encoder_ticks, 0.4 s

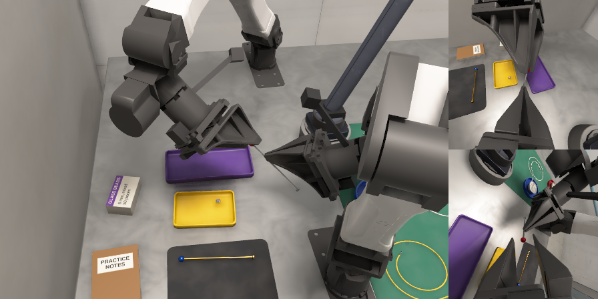R joints 54 38 67 77 42 10, 179 86 125, -62 41 -67, -41 57 72, 36. L joints 119 -19 151 59 146 -86, 143 109 103, 78 -30 -55, -45 -88 -15, 2. Camera 303 583 635, -11 -68 -72, -99 16 0
2662,2482,2816,2929,2528,2166,36,3401,1835,3769,2718,3704,1066,2

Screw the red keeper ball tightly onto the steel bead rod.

2696,2464,2792,2941,2528,1677,36,3401,1835,3769,2718,3704,1066,0
